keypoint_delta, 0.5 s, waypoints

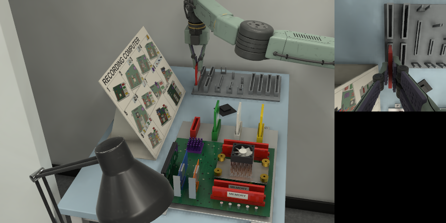R 78 703 1416, 0 100 0, 97 0 -25, 6. Base. Camera 809, -3 54 84, 100 5 0

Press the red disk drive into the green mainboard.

R497466471506499498495499501
